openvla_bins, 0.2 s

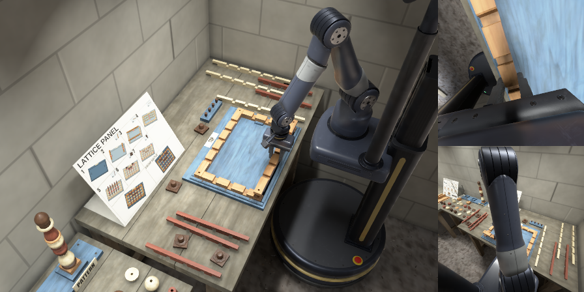R 225 41 1536, 1 68 73, -90 -32 30, 29. Base. Camera 1227, -1 -68 -73

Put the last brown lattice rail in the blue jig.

128 129 130 128 128 128 0 128 128 128
